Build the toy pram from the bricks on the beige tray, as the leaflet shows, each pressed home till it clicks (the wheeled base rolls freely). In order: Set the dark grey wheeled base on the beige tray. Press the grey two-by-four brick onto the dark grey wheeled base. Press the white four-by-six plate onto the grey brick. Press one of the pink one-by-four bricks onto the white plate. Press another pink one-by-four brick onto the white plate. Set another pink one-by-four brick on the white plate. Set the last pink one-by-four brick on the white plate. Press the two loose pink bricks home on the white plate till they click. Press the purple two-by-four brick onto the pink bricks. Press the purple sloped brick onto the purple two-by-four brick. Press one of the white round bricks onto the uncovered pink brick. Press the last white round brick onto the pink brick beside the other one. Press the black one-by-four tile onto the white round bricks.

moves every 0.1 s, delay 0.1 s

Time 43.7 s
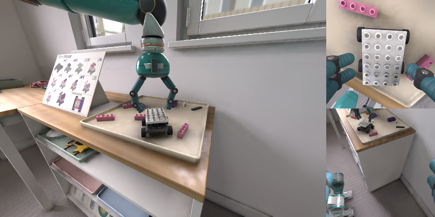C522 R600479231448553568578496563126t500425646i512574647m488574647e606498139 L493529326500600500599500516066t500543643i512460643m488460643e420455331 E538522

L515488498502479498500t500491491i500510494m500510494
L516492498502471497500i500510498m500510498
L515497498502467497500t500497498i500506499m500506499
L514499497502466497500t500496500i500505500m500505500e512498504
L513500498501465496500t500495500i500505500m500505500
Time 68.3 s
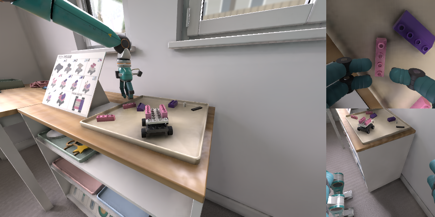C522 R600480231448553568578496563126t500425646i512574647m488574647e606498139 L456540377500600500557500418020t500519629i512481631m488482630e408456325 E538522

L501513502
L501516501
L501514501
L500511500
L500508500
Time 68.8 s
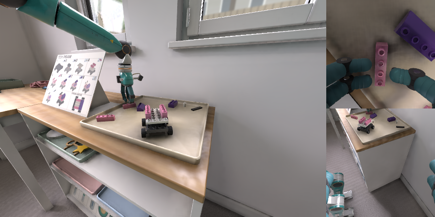C522 R600480231448553568578496563126t500425646i512574647m488574647e606498139 L457546378500600500556500417020t500519629i512481631m488482630e410458327 E538522

L500505500
hold
hold
hold
Lt500494500i500505500m500504500
hold
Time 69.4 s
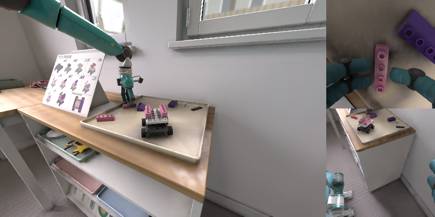C522 R600480231448553568578496563126t500425646i512574647m488574647e606498139 L456548378500600500556500417020t500519629i512482631m488482630e410459327 E538522

Li500505500m500504500
Lt500497500i500505500m500504500
Lt500497500i500505500m500504500
Lt500502500i500500499m500502501
Lt500499498i500502498m500501499
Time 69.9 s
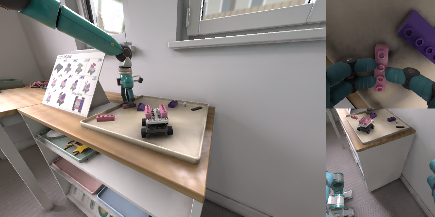C522 R600480231448553568578496563126t500425646i512574647m488574647e606498139 L456548378500600500556500417010t500515630i512487631m488488631e410459327 E538522

Lt500496496i500504497m500503497
hold
Lt500494497i500505498m500504498
L500495500m500505498
L500487500t500493497i500506498
L501474499505502500500t500492496i500507497m500506497
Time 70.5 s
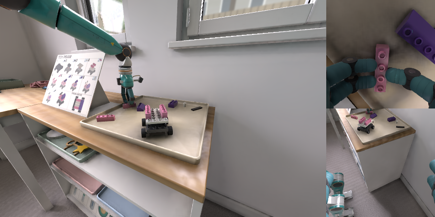C522 R600480231448553567578496563126t500425646i512574647m488574647e606498139 L456546377500600500556500417010t500514629i512488630m488488630e410459327 E538522

L502463496516504499500
L509458487523507499500
L522459472523511498500
L535467460516514498500
L542479454506516500500
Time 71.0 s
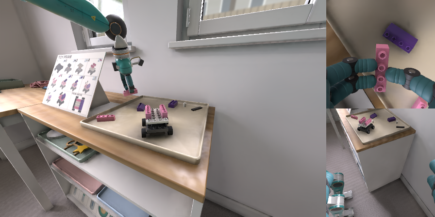C522 R600480231448553568578496563126t500425646i512574647m488574647e606498139 L463527370504595531545526415009t500514630i512488630m488488630e400449318 E538522

L545489451495516502500
L546496451486515504500
L542502455480513506500e536512527
L536508462478510508500e541512527
L526513474482506507500
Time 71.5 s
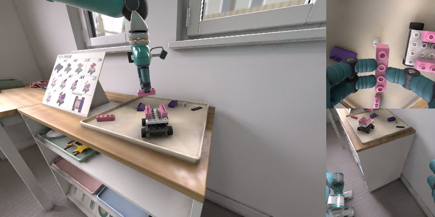C522 R600479231448553567578496563126t500425646i512574647m488574647e606498139 L486523345505599512520511403009t500514630i512488630m488488630e408451324 E538522

L514518486
L505515494
L501508498499500500500
hold
hold
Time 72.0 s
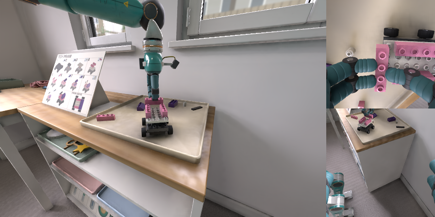C522 R600479231448553568578496563126t500425646i512574647m488574647e606498139 L491529339500600500516500401009t500514630i512488630m488488630e419455331 E538522

L501502496
L502503492
L502504493t500492495m500505498
L501504496
hold
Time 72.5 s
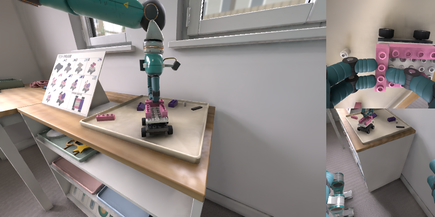C522 R600479231448553568578496563126t500425646i512574647m488574647e606498139 L492530336500600500516500401009t500514630i512488630m488488630e419456331 E538522

hold
hold
L500501500500499500500
L500503500
hold
L500502500
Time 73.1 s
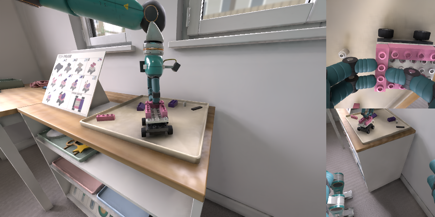C522 R600479231448553568578496563126t500425646i512574647m488574647e606498139 L492531336500600500517500401009t500514630i512488630m488488630e419456331 E538522

L500502500
L500502500
hold
hold
L500500500t500496498i500504498m500503499
Lt500500501i500501500m500501500
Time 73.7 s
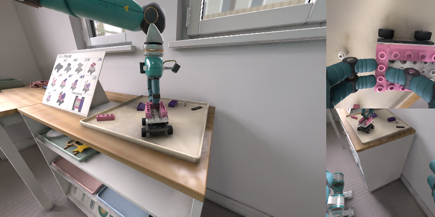C522 R600479231448553568578496563126t500425646i512574647m488574647e606498139 L492532336500600500517500401009t500514630i512488630m488488630e419456331 E538522

L500499500t500502500i500498500m500498500
L500498500t500503500i500497500m500497500
L500496500t500505499i500494500m500494500
L499494500
L497489501
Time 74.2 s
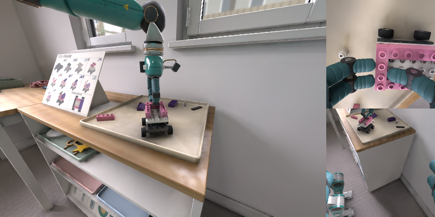C522 R600479231448553568578496563126t500425646i512574647m488574647e606498139 L492531336500600500517500401015t500517630i512485630m488485631e419456331 E538522

L494484501501498500500t500501500
L487483501505489497500
L480486502509479494500
L476493502511471493500
L476498501510467492500
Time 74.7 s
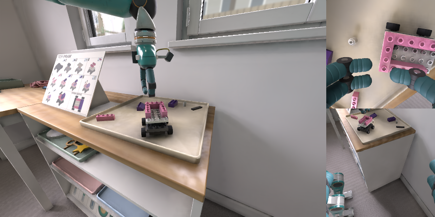C522 R600479231448553568578496563126t500425646i512574647m488574647e606498139 L486524337504600507532505405021t500520629i512482631m488482631e411451326 E538522

L478500501508465491500
L480499502507465491500
L480500502504465491500
L481500502501464491500
L481500502499464492500
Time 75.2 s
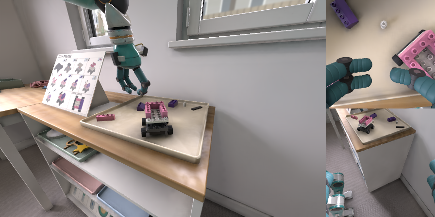C522 R600479231448553568578496563126t500425646i512574647m488574647e606498139 L475523338508596525583507444021t500520629i512482631m488482631e399446316 E538522

L482501503498464492500
L482501503498464492500
L482501502498464492500
L483500502498464491500
L483501502499464491500
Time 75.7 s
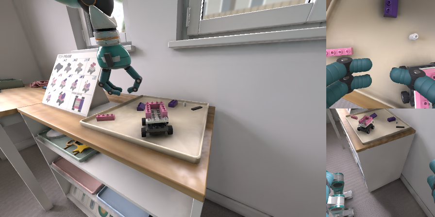C522 R600479231448553568578496563126t500425646i512574647m488574647e606498139 L465524340505596527599492508021t500520629i512482631m488482631e393442309 E538522

L482502502499464492500
L482502502499465492500e491498489
L482502503498465492500
L482502503497464492500
L481504503495464493500
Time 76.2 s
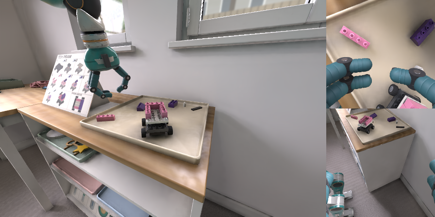C522 R600479231448553568578496563126t500425646i512574647m488574647e606498139 L456525341503596527571479567021t500520629i512482631m488482631e388440302 E538522

L481505503492465494500
L482509503490466495500
L483513504489466495500
L487519503487468496500
L492523503487472498500
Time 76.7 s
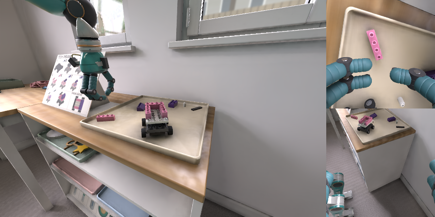C522 R600479231448553568578496563126t500425646i512574647m488574647e606498139 L446529342500599513513487598021t500520629i512482631m488482631e387439300 E538522

L496525501492483499500
L499522500497494500500
L499512500
L500504500
hold
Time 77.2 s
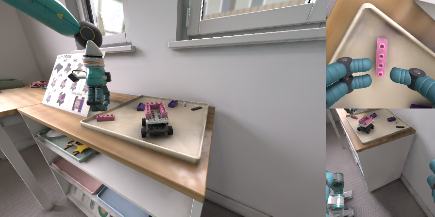C522 R600479231448553567578496563126t500425646i512574647m488574647e606498139 L443540342500600500485500599021t500520629i512482631m488482631e391443306 E538522

hold
L500506500
L499512500
L499515500
L500514500
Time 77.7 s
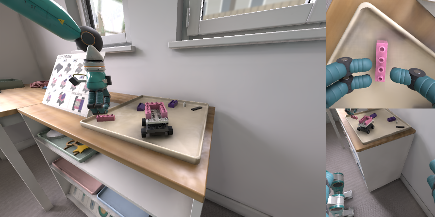C522 R600479231448553567578496563126t500425646i512574647m488574647e606498139 L443543342500600500486500599021t500520629i512482631m488482631e391443307 E538522

L500511500
L500508500
hold
L500501500
hold
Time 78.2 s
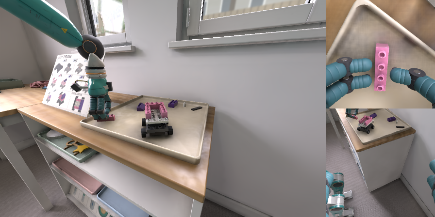C522 R600479231448553568578496563126t500425646i512574647m488574647e606498139 L443548342500600500486500599021t500520629i512482631m488482631e393445310 E538522

hold
Lt500494500i500505500m500505500
hold
Li500505500m500505500
Lt500497500i500505500m500505500
Lt500497500i500505500m500505500
Lt500502500i500501500m500501500
Lt500498498i500502498m500502498
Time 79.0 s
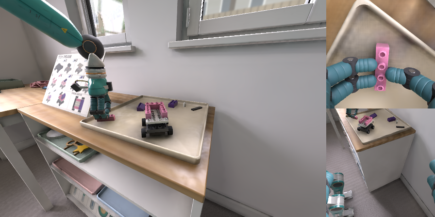C522 R600479231448553568578496563126t500425646i512574647m488574647e606498139 L443547342500600500486500599009t500515630i512488631m488488631e393445310 E538522

Lt500495496i500504497m500504497
Lt500493495i500505497m500505497
hold
L500495500t500492495i500507497m500507497
L500487500
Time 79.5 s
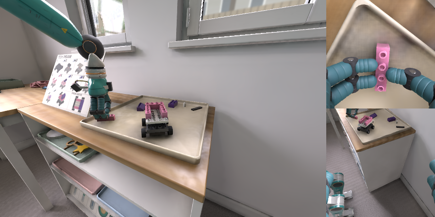C522 R600479231448553568578496563126t500425646i512574647m488574647e606498139 L443547342500600500486500599009t500515629i512488631m488488631e393445310 E538522

L500475500504500500500
L501464499511500500500e486487476
L512457495518500500500e484488474
L530455491523500498500
L546461492521500495500
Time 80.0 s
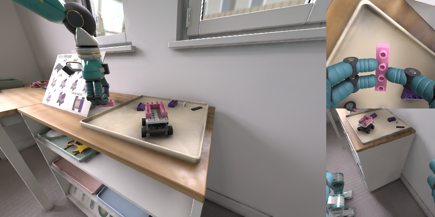C522 R600479231448553568578496563126t500425646i512574647m488574647e606498139 L447530341500598519486481597009t500515630i512488631m488488631e388440301 E538522

L557473495513500493500
L563485501505501492500
L565492507500501493500
L563497500496501494500
L558500482494501494500
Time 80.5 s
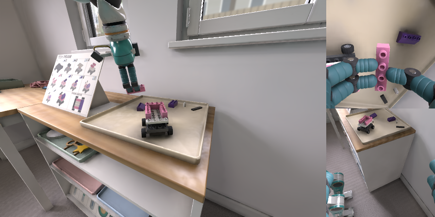C522 R600479231448553567578496563126t500425646i512574647m488574647e606498139 L478519341511593534483468593009t500515629i512488631m488488631e397445314 E538522

L544501463490500498500e540512529
L526501447483500505500e537507523
L513506446480500510500e535506519
L506516456481500511500
L503522472486500509500
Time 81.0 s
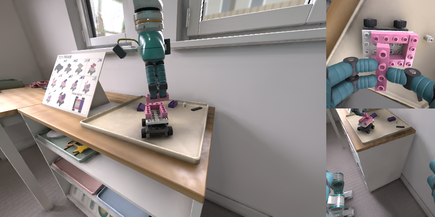C522 R600480231448553567578496563126t500425646i512574647m488574647e606498139 L495521319506599509484492598009t500515629i512488631m488488631e418452330 E538522

L500523487
L499518496
hold
L500502500
hold
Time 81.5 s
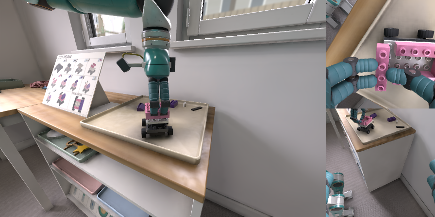C522 R600480231448553568578496563126t500425646i512574647m488574647e606498139 L495530313500600500484500599009t500515630i512488631m488488631e425457333 E538522

hold
L499501504
L498503508
L499504507
L500504503
hold
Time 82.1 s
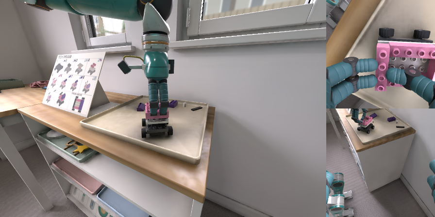C522 R600480231448553568578496563126t500425646i512574647m488574647e606498139 L495531316500600500484500599009t500515630i512488631m488488631e424457333 E538522

hold
L500500500
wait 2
L500501500
L500502500
L500503500
hold
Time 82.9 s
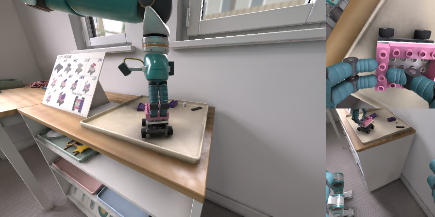C522 R600480231448553568578496563126t500425646i512574647m488574647e606498139 L495532316500600500484500599009t500515630i512488631m488488631e424458333 E538522

L499502500
hold
L500501500
L500501500
hold
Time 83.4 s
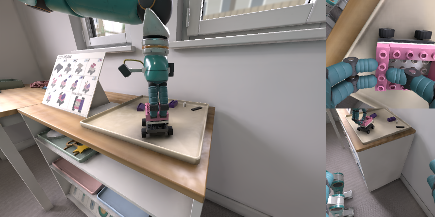C522 R600480231448553568578496563126t500425646i512574647m488574647e606498139 L495533316500600500484500599009t500515629i512488631m488488631e424458333 E538522

hold
L500500500t500496498i500503499m500503499
L500499500t500500501i500501500m500501500
Lt500502500i500498500m500498500
L500498500t500503500i500497500m500497500
L500496500t500505500i500494500m500494500
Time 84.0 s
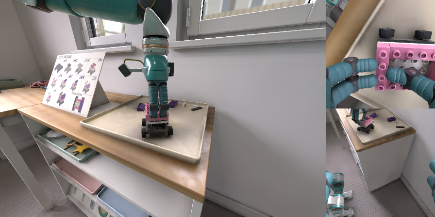C522 R600480231448553568578496563126t500425646i512574647m488574647e606498139 L495532316500600500484500599010t500515630i512488631m488488631e424458333 E538522

L500495500t500512501i500487500m500486500
L500494502t500517503i500480503m500480503
L499493504t500518507i500480507m500481507
L499492509i500486507m500487507
L498493514m500493505
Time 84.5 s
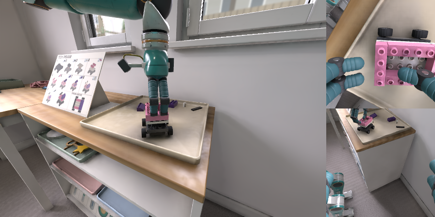C522 R600480231448553568578496563126t500425646i512574647m488574647e606498139 L495530317500600500484500599047t500533633i512469635m488469635e423457332 E538522

L497495518m500497502
L497497518t500500501
L497498516
L498500511
L499500506t500501500
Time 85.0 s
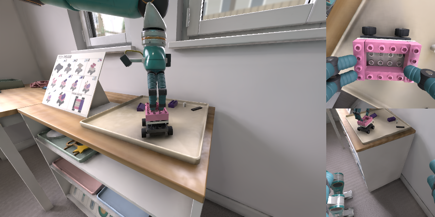C522 R600480231448553568578496563126t500425646i512574647m488574647e606498139 L493527325500600500484500599060t500539638i512462639m488462639e420455331 E538522

L500500502
hold
hold
L501501499501500500500
L501502498502500501500
L500503499502500501500
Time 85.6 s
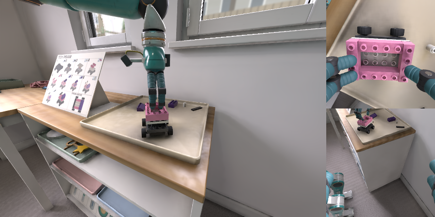C522 R600480231448553568578496563126t500425646i512574647m488574647e606498139 L493527326500600501484499599061t500540638i512462639m488462639e420455331 E538522

L500503499
L500504500
L500505500
L500506500499500500500
L500508500i500499501
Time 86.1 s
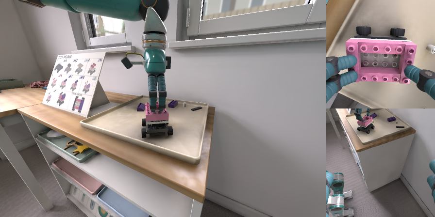C522 R600480231448553568578496563126t500425646i512574647m488574647e606498139 L493529326499600502484498599060t500540638i512462639m488462639e421456331 E538522

L499510500499500500500
L499513500499500500500m500498501
L499513501t500500501
L499513501499500500500
L499514501t500500502i500499502m500498502
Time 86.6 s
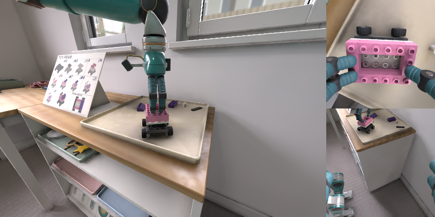C522 R600480231448553568578496563126t500425646i512574647m488574647e606498139 L493530326500600501484499599060t500540637i512462638m488462638e420457332 E538522

L500514500499500501500
hold
hold
Li500499503m500498503
Lt500500503
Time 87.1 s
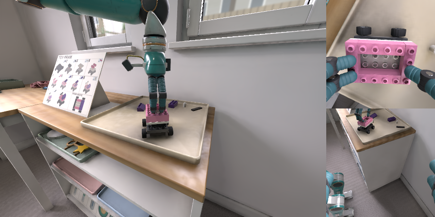C522 R600480231448553568578496563126t500425646i512574647m488574647e606498140 L494530326500600500484500599061t500540637i512461638m488461638e420457332 E538522

hold
L499515501
Lm500499502
hold
Li500500502
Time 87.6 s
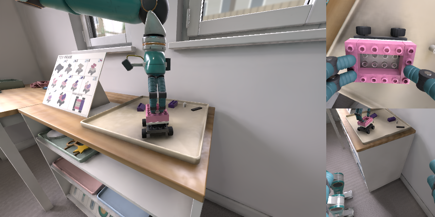C522 R600480231448553568578496563126t500425646i512574647m488574647e606498140 L493529326500600500484500599061t500539638i512461639m488461639e420457332 E538522

hold
Lt500502502
hold
hold
hold
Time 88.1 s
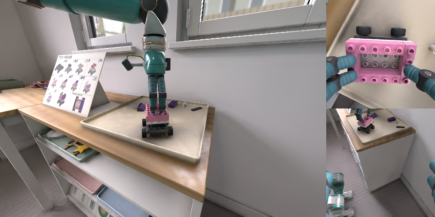C522 R600480231448553568578495563126t500425646i512574647m488574647e606498140 L493529326500600501484500599060t500539638i512461639m488461639e420457332 E538522

L500512500500500501500t500502501i500500502
L500508500502500501500
L500505500
L499501500e501496500
L499498501t500499500
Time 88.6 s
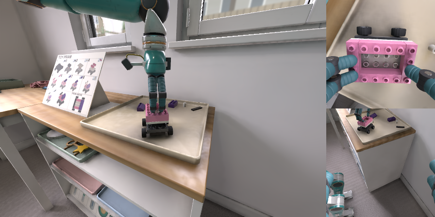C522 R600480231448553568578496563126t500425646i512574647m488574647e606498139 L493529326500600502485498599061t500541639i512462640m488462640e420456331 E538522

L500496500t500499499i500499501
L500493500i500500499m500500499
L500490500500500500500
L500486500498500500500m500501499
L500483500i500500499m500501499
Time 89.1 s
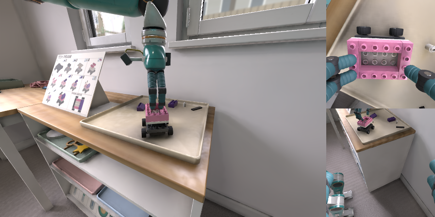C522 R600479231448553568578495563126t500425646i512574647m488574647e606498139 L493526326500600502484498599062t500540638i512461640m488461640e420454331 E538522

L500489500
L500496500499500500500
hold
hold
hold
